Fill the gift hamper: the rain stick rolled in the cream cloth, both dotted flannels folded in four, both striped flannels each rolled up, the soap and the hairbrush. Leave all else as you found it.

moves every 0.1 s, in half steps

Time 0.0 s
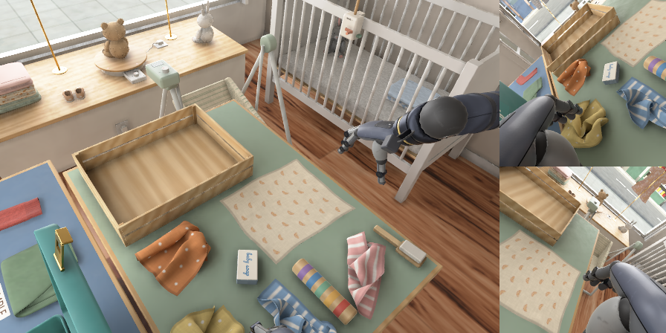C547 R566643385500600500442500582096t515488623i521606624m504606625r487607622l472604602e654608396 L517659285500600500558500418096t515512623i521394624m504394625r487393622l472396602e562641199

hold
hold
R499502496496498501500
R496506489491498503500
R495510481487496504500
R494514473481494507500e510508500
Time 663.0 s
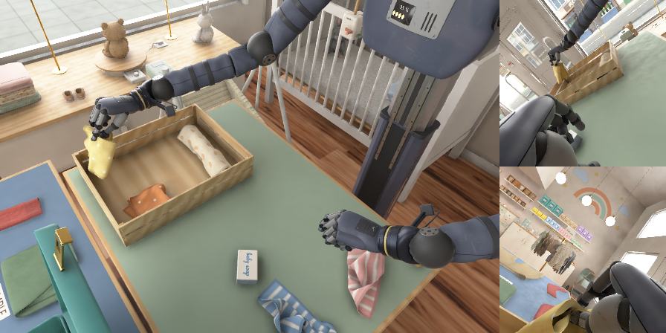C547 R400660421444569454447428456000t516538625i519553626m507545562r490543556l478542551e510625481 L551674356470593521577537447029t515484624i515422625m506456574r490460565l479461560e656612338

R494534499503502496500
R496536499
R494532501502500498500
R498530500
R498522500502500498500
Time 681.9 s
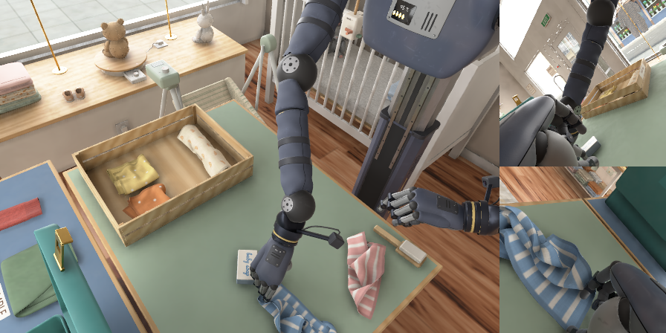C547 R518700337500600500448499415025t515519624i515574625m507543574r490540566l479539559e528612427 L579655359447582519577557472020t515478624i516429625m506456574r490460566l479461559e692595352

Rt501505500i500496500
Rt500505500
hold
Rt500505500i500495500
Ri500495500
Rt500505500i500495500
Rt501506500i501494500
Ri501494500
Rt501506500i501493500
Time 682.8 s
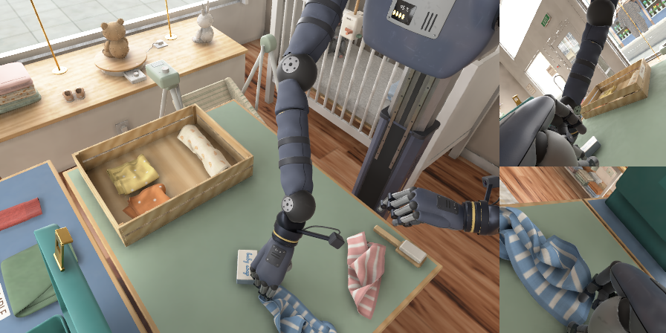C547 R518700336500600499448499415017t515524625i515568626m507543574r490540566l479539559e528612427 L579655359447582519577557472020t515478624i516429625m506456574r490460566l479461559e692595352

Rt500506500i500493500
R501510504t500506499i501492499
Rt500505499i501491499
Rt500505500i501491499
Rt500503500
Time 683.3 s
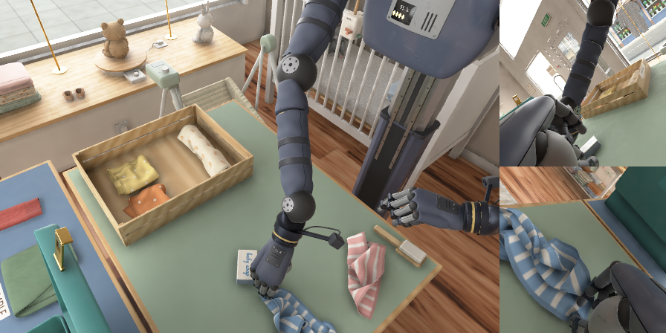C547 R518700336499600499448499415004t515533624i515561626m507543574r490540566l479539559e528612427 L579655359447582519577557472020t515478624i516429625m506456574r490460566l479461559e692595352

R501512506t500503500i501492499
Rt500504500i501492499
Rt500504500
Rt500504500i501492499
R501510506t500505500i501493499
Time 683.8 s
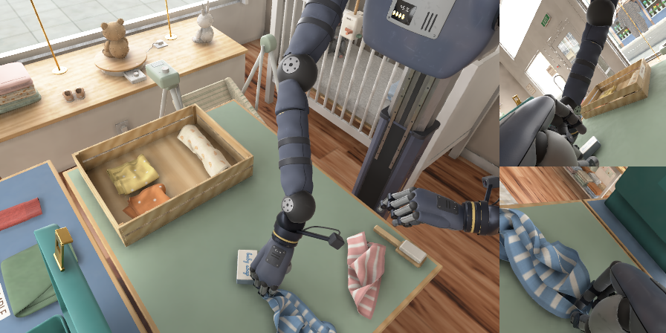C547 R518700336499600499448499415000t515538625i516555626m507543574r490540566l479539559e528612427 L579655359447582519577557472020t515478624i516429625m506456574r490460566l479461559e692595351

Ri501492498
R501510506t500505500i501496499
Rt500504499i501492498
Rt501509497i502487496m500500498r500500498l500501499
Rt501513495i503483494m500500497r500500497l501500497
Rm500500497r500500497l501500497
Rm500500497r500500497l501501497
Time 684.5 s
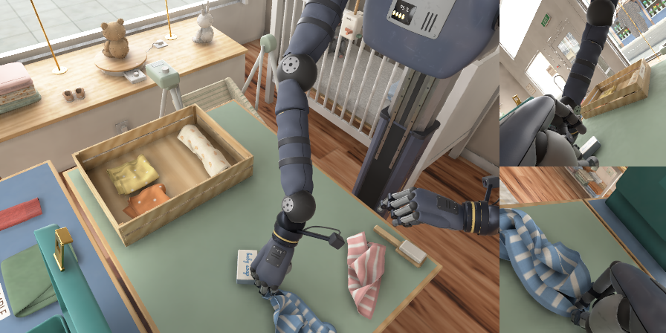C547 R518700336500600499448499415000t515539625i517554626m507543572r490540564l479539557e528612427 L579655359447582519577557472020t515478624i516429625m506456574r490460566l479461559e692595352

Rm500500497r500500497l501500497
R499512504m500500497r500500497l500500498
Rm500500497r500500497l500500498
Rm500500497r500501497l500500498
Rm500500497l500501498
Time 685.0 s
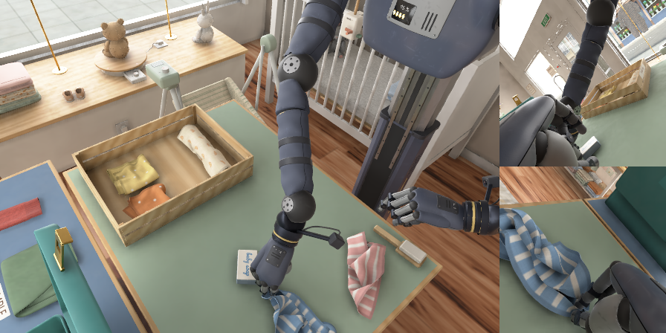C547 R518700336500600499448499415000t515539625i517554626m507543567r490540559l479540553e528612427 L579655359447582519577557472020t515478624i516429625m506456574r490460566l479461559e692595352

R499510506m500500497r500501498
Rl500501499
R499510504m500501498r499501499l500501499
hold
Rm500501499r499501499l500501499
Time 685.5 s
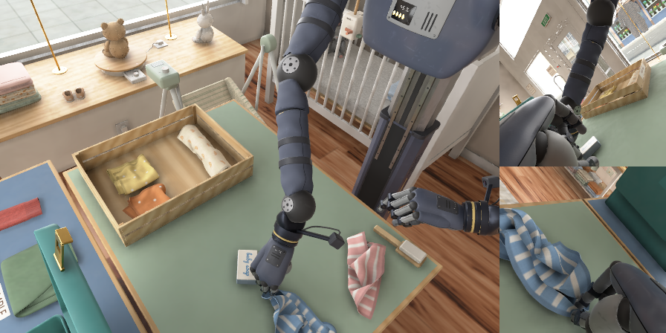C547 R518700336500600499448499415000t515539625i517554626m507544564r490541557l478541551e528612427 L579655359447582519577557472020t515478624i516429625m506456574r490460566l479461559e692595352

Rr500501499
Rr500502499
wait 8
R500502502t502516494i503481492
R501502504t502517494i503480492
R499496506
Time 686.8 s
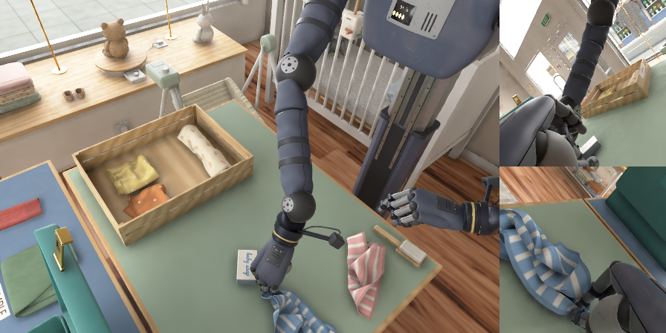C547 R518700337500600500448500415000t515540625i516554626m507545563r490543556l478542551e527612428 L579655359447582519577557472020t515478624i516429625m506456574r490460566l479461559e692595352

R501488506
R501480504
R501476504i504480492
R502476502500502500500
R500476502
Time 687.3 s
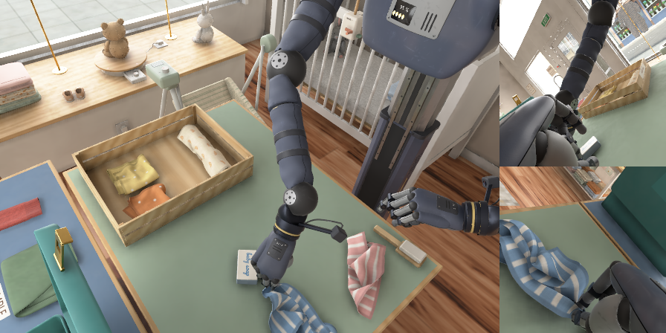C547 R518695338500600500447500415000t515540625i516553626m507545563r490543556l478542551e522611431 L579655359447582519577557472020t515478624i516429625m506456574r490460566l479461559e692595351

R502478502
R502482502
R502486502500500498500
R500488502
hold
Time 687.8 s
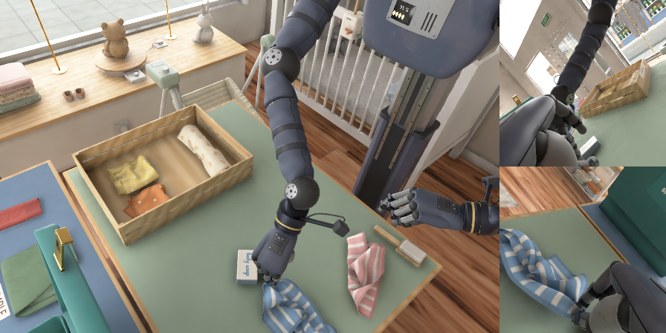C547 R518691338500600500447500415000t515540625i516553626m507545563r490543556l478542551e519610433 L579655359447582519577557472020t515478624i516429625m506456574r490460566l479461559e692595352

hold
hold
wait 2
R504490499
R507480497500500502500
R509468497498500502500
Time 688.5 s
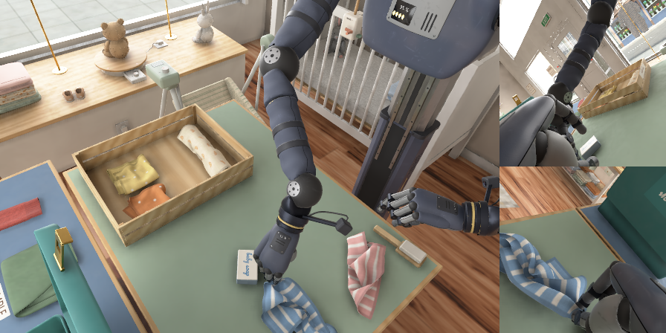C547 R519688338500600500447500415000t515540625i516553626m507545563r490543556l478542551e518610433 L579655359447582519577557472020t515478624i516429625m506456574r490460566l479461559e692595352

R511460498498500502500e479486505
R510450500498500502500e475482504
R510446500498500502500
R512442502498502502500
R512442504498502502500
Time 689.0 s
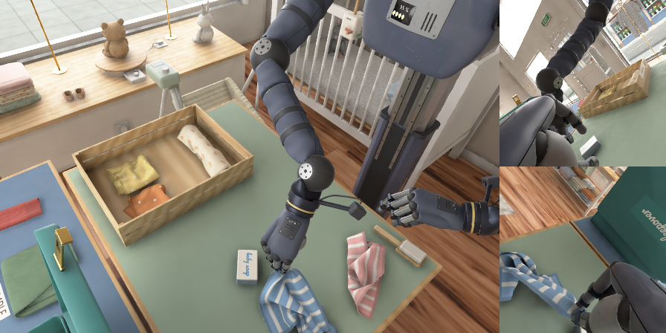C547 R522674338498600497446497416000t515540625i516553626m507545563r490543556l478542551e512606434 L579655359447582519577557472020t515478624i516429625m506456574r490460566l479461559e692595352

R510440504498500502500
R510440504498500502500e479480505
R509440506498500502500e479478503
R511440506497500504500e479478503
R511438508498502502500e481480503
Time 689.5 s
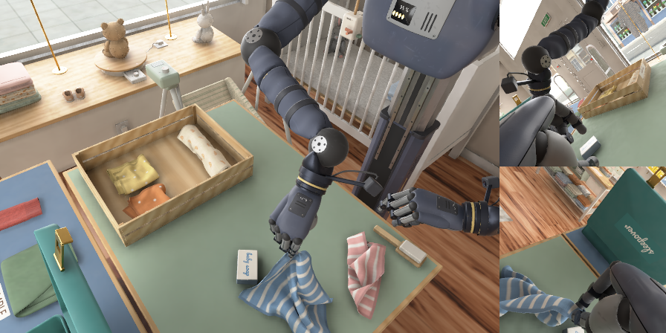C547 R525658339496600494446493416000t515540625i516553626m507545563r490543556l478542551e507601436 L579655359447582519577557472020t515478624i516429625m506456574r490460566l479461559e692595352

R508432511498502502500e479478505
R506426513498502502500e479474505 L502500500
R505422517498502502500e477470504 L504500501
R505420521498500502500 L504500499
R502420523498500502500 L504500501
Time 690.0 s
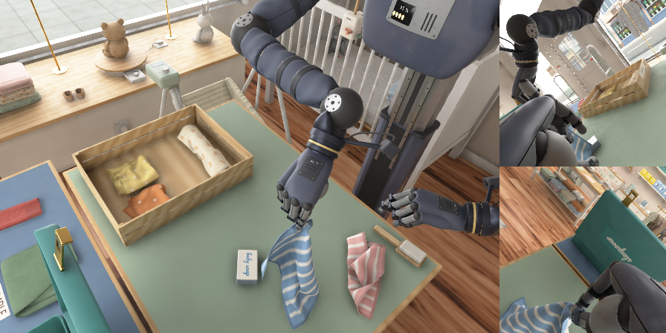C547 R526640343494600492445490417000t515540625i516553626m507545563r490543556l478542551e501595437 L579655359447582519577557472020t515478624i516429625m506456574r490460566l479461559e692595352

R500422522498502502500 L504500501
R500428524498502502500 L504500501
R498436526498502502500e480470509 L504500499
R497446528498502502500
R495460528498502502500
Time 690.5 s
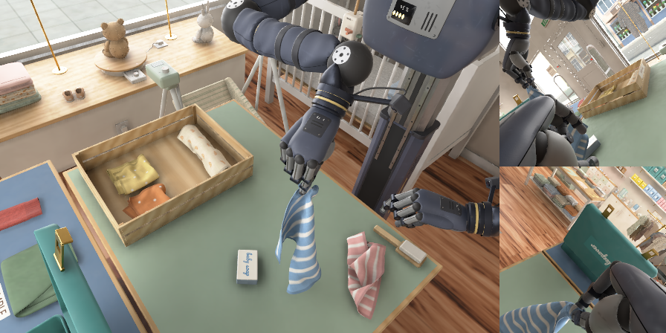C547 R526620350492599489444486418000t515540625i516553626m507545563r490543556l478542551e495587440 L580655359447582519577557472020t515478624i516429625m506456574r490460566l479461559e693594352

R493474529500502502500 L500500500500498500500
R491480531500502502500 L496500499
R489486533498502502500 L494500501
R486488538498504502500 L488500500500498500500
R481490543498504502500 L482500499
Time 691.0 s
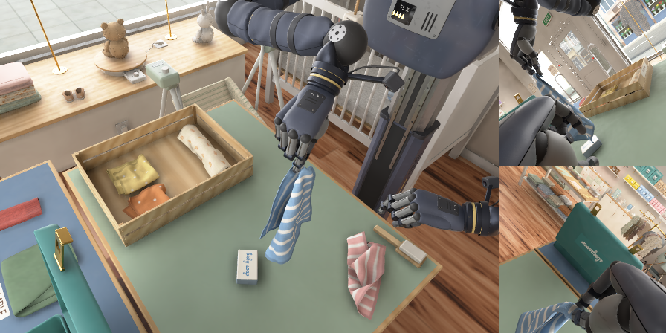C547 R523616358490599488442484420000t515540625i516553626m507545563r490543556l478542551e491586446 L579656358446582519578557473020t515478624i516429625m506456574r490460566l479461559e692595352

R478490547498504502500e477494543 L478500500498498498500
R473492550 L474500500498496498500
R471492554498504502500 L470502499498496498500
R470494558498504502500 L466502498500496498500
R468494560498504502500 L464502498500494498500
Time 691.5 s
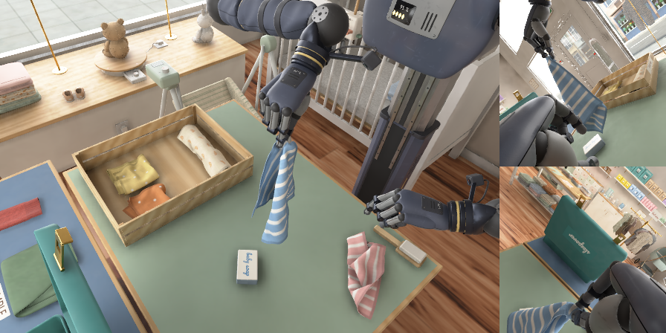C547 R515614373488598485440481422000t515540625i516553626m507545563r490543556l478542551e485586459 L571656358448584516580555475020t515478624i516429625m506456574r490460566l479461559e687597347

R466496561500504502500e481492568 L464502498498494498500
R466498559500504502500e483490568 L464502500498496498500
R469498554498504502500e487490565 L466500498498496498500
R475498542 L474500500498496498500
R483498530500502500500 L482500499
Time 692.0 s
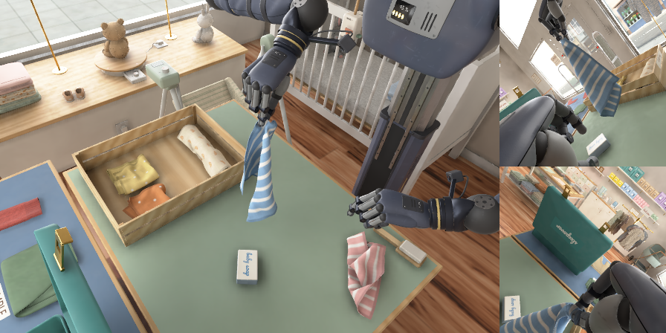C547 R508613386487598484438479424000t515540625i516553626m507545563r490543556l478542551e481584476 L563657358449585513582553478020t515478624i516429625m506456574r490460566l479461559e679598341

R491500515 L490500498500498498500
hold
R500500500
hold
hold
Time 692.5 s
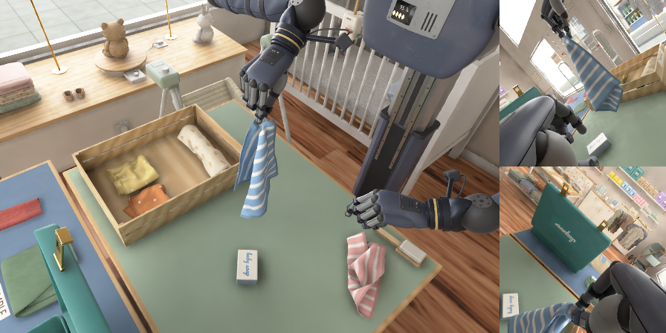C547 R506613387487598484437480425000t515540625i516553626m507545563r490543556l478542551e481584479 L561657357449585513582552479020t515478624i516429625m506456574r490460566l479461559e678598340

hold
hold
hold
hold
hold
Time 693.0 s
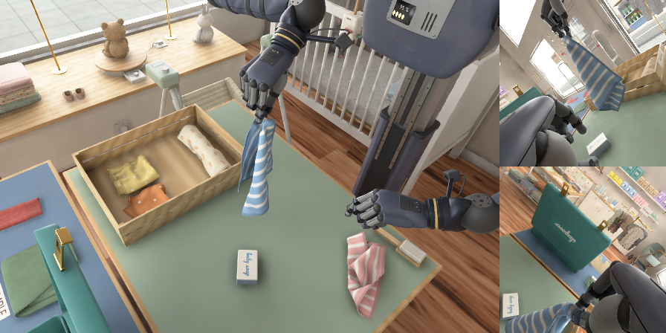C547 R506613388487598484437480425000t515540625i516553626m507545563r490543556l478542551e481584479 L561657357449585513582552479020t515478624i516429625m506456574r490460566l479461559e678598340

hold
hold
hold
hold
hold
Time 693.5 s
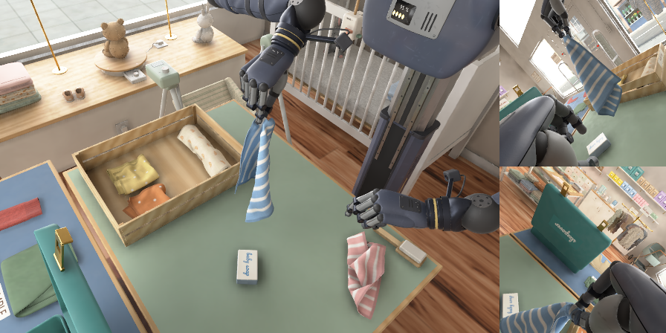C547 R506613388487598484437480425000t515540625i516553626m507545563r490543556l478542551e481584479 L561657357449585513582552479020t515478624i516429625m506456574r490460566l479461559e678598340

hold
hold
hold
hold
hold
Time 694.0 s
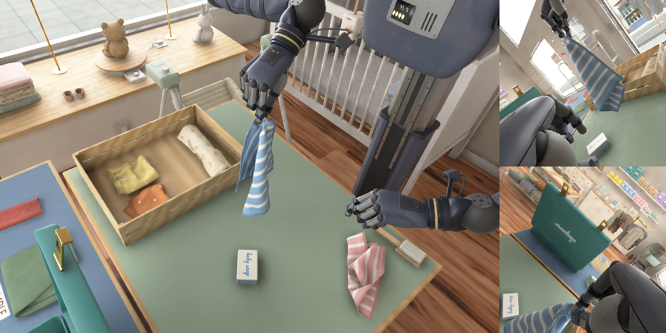C547 R506613388487598484437480425000t515540625i516553626m507545563r490543556l478542551e481584479 L561657357449585513582552479020t515478624i516429625m506456574r490460566l479461559e678598340

hold
hold
hold
hold
hold
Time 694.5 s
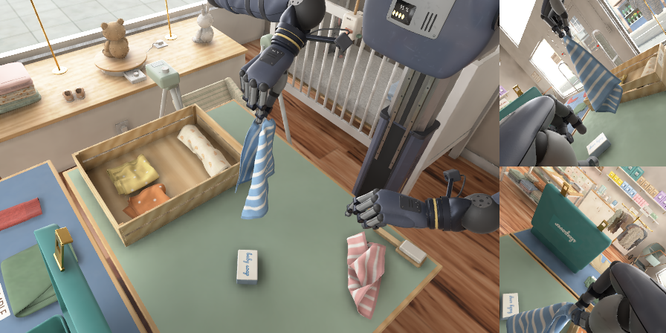C547 R506613388487598484437480425000t515540625i516553626m507545563r490543556l478542551e481584479 L561657357449585513582552479020t515478624i516429625m506456574r490460566l479461559e678598340

hold
hold
hold
hold
hold
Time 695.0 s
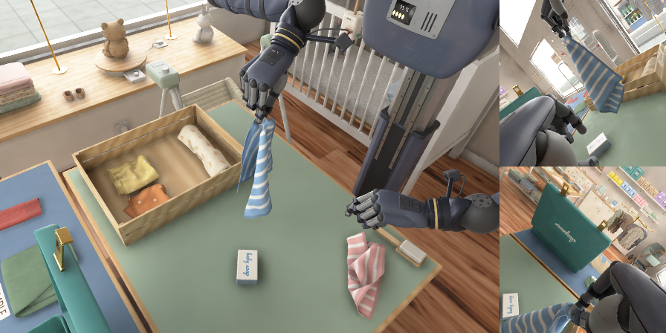C547 R506613388487598484437480425000t515540625i516553626m507545563r490543556l478542551e481584479 L561657357449585513582552479020t515478624i516429625m506456574r490460566l479461559e678598340

hold
hold
hold
hold
hold
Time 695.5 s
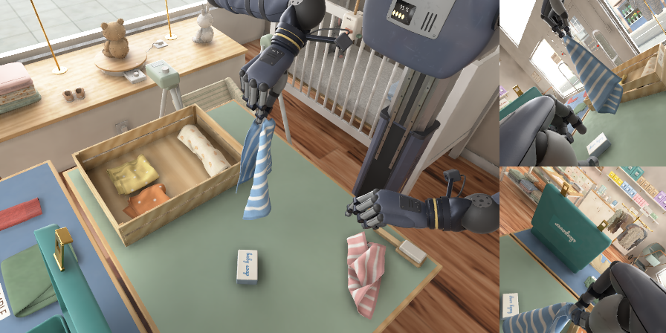C547 R506613388487598484437480425000t515540625i516553626m507545563r490543556l478542551e481584479 L561657357449585513582552479020t515478624i516429625m506456574r490460566l479461559e678598340

hold
hold
hold
hold
hold
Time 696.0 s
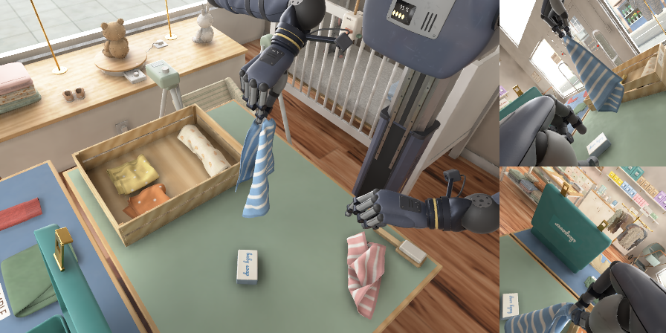C547 R506613388487598484437480425000t515540625i516553626m507545563r490543556l478542551e481584479 L561657357449585513582552479020t515478624i516429625m506456574r490460566l479461559e678598340

hold
hold
hold
hold
hold
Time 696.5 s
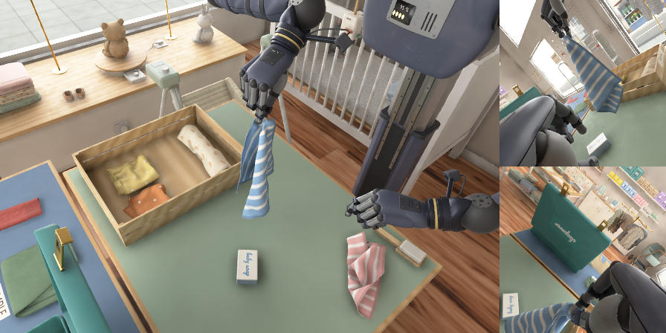C547 R506613388487598484437480425000t515540625i516553626m507545563r490543556l478542551e481584479 L561657357449585513582552479020t515478624i516429625m506456574r490460566l479461559e678598340

hold
hold
hold
hold
hold
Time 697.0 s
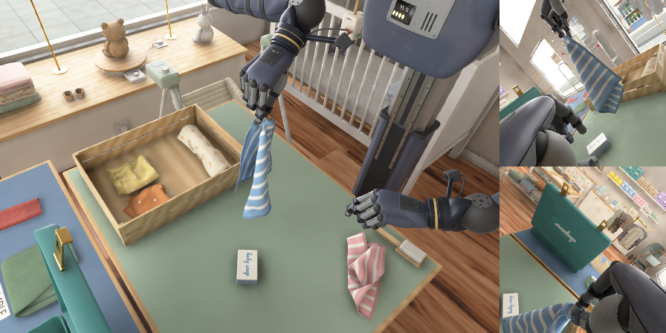C547 R506613388487598484437480425000t515540625i516553626m507545563r490543556l478542551e481584479 L561657357449585513582552479020t515478624i516429625m506456574r490460566l479461559e678598340

hold
hold
hold
hold
hold
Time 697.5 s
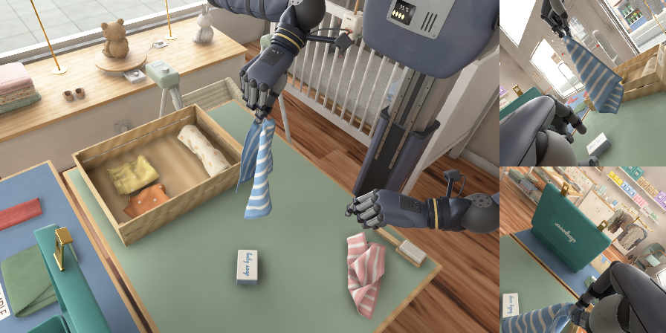C547 R506613388487598484437480425000t515540625i516553626m507545563r490543556l478542551e481584479 L561657357449585513582552479020t515478624i516429625m506456574r490460566l479461559e678598340

hold
hold
hold
R500500500500502500500 L497500504504498501500t500499501
R500500500500506500500 L493500505508494501500t500497500i500501500
R500500500500508500500 L489500508510488502500t500491498i500507499m500500498r500500498l500500498
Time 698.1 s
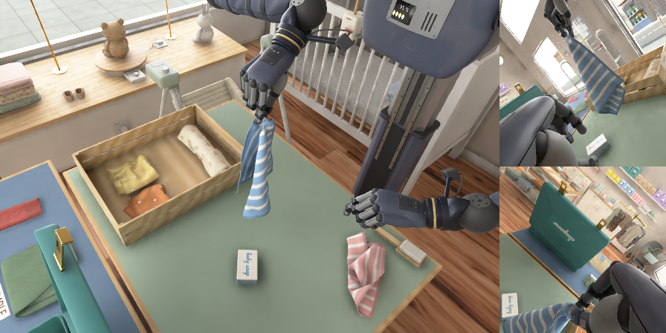C547 R506613388487598485436480426000t515540625i516553626m507545563r490543556l478542551e481584478 L561657358449585514583553482019t515477625i516429625m506456574r490460566l479461559e678599340

R498498500500510502500 L484498510512486500500t500497499i500500501m500500499r499500500l501500500
R498498500500514502500 L482498511516484501500t500502501m500500501l500500501
R498500498500514500500 L482498511520480501500t500505501m500500501r500500501
R498502498500514500500 L482500513520480499500
R498500500500516500500 L482498513518480499500i499500500
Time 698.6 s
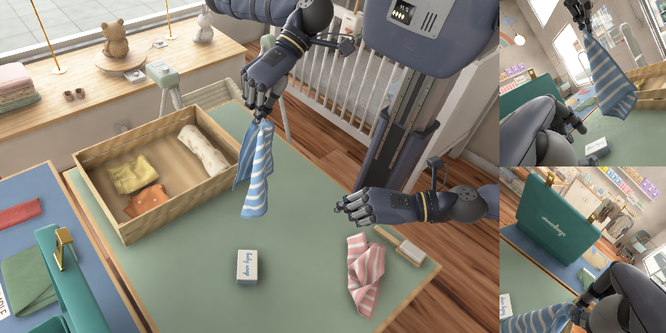C547 R506613387484598486427479435000t515540625i516553626m507545563r490543556l478542551e482585474 L556656361446582519584554505019t515477624i516429626m506457574r490460566l478461560e676603341

R498500500500516500500 L480498513518480501500
R498500500500516500500 L482498513520480501500
R500500500500514500500 L482498513520480501500
R500500500500514500500 L482498513518480501500
R498500500500514500500 L480500513518482501500
